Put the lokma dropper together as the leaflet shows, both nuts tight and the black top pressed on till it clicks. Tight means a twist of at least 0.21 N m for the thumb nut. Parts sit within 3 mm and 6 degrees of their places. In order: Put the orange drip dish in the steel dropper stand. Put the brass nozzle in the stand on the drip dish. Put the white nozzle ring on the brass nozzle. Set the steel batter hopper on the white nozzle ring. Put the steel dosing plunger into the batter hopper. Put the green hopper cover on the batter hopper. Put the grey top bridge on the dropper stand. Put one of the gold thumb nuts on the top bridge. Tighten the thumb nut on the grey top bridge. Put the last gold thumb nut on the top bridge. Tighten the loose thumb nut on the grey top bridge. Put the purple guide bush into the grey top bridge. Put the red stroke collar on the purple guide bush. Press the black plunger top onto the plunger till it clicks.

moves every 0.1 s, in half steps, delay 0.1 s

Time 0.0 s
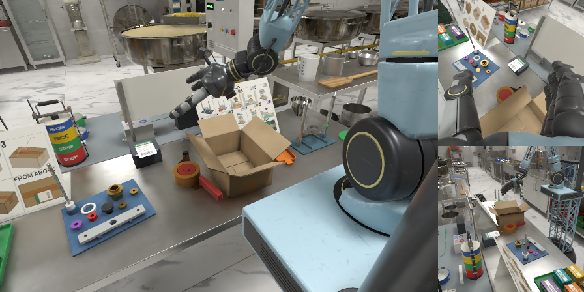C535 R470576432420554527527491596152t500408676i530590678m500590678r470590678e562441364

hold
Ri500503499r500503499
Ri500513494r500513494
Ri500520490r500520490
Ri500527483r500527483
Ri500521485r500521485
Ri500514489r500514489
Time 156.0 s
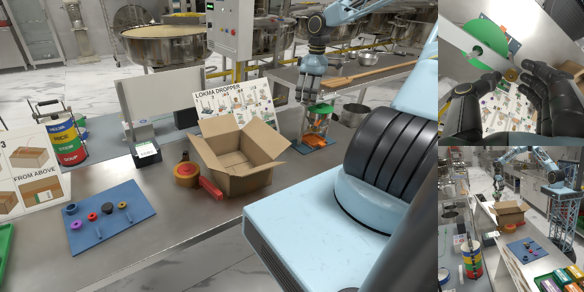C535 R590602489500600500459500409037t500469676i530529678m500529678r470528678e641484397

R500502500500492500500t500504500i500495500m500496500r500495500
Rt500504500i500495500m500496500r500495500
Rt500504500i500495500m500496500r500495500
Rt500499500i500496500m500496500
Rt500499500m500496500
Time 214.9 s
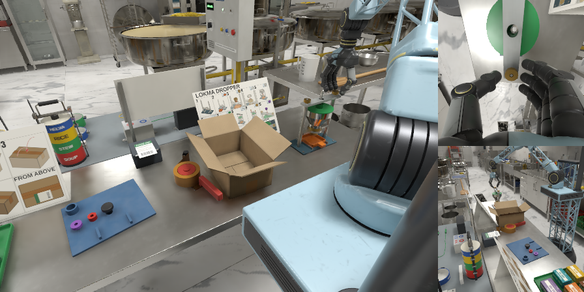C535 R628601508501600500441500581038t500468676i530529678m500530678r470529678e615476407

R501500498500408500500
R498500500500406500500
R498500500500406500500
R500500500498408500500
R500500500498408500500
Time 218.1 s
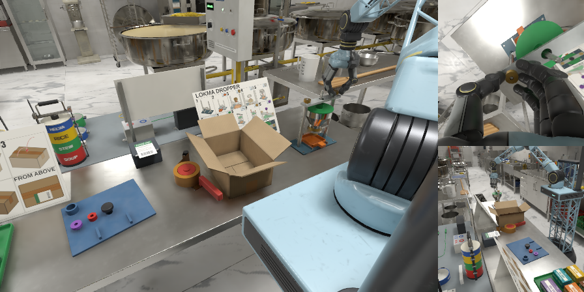C535 R628602508500600500405500532024t500477676i530517676m500525679r470517676e622478406

R500498500500594500500
R500500502500594500500t500506498e469492508
R500500502500592500500
R500498502500592500500
R502498501500594500500
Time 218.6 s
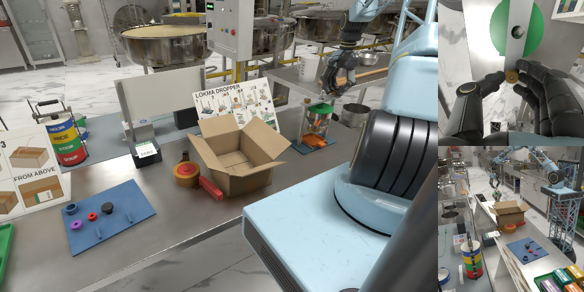C535 R628602508500600500464500593024t500477676i530517676m500524679r470517676e612476409

R502500501500594500500i500500501r500500501
R502500501500594500500t500507498
R502498501500594498500
R502498501500594498500
R502500501502594500500t500506498i500501500m500493498r500501500e469496508
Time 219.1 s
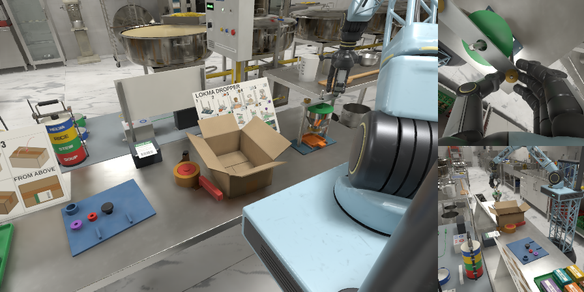C535 R628602508500600500549500587024t500476676i530518677m500524679r470517677e602474412

R502498500502592500500t500505498m500494498
R504498499500592500500
R502500501500594500500
R502500500500594498500t500507498m500494498
R504498499500594498500t500508498i500499500m500494499r500499500
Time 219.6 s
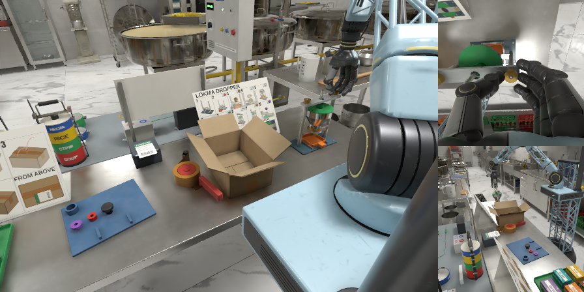C535 R628602508500600500598500519025t500475676i530519677m500523678r470518677e592474415

R502500500500594500500t500509497m500493498e469504510
R504500499500594500500
R504500499500592500500t500508497
R504500499500592500500m500494499
R504498499500594500500t500507498i500501500r500501500
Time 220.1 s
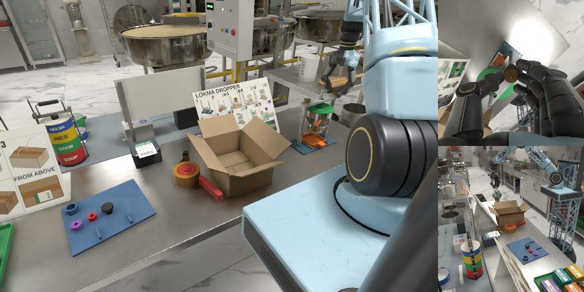C535 R628602508500600500583500444025t500475676i530518677m500523678r470517677e585475417

R504500499500594498500
R504500499500594498500
R503498497500594500500e470510512
R503500497500594500500m500494498
R503500497500582500500
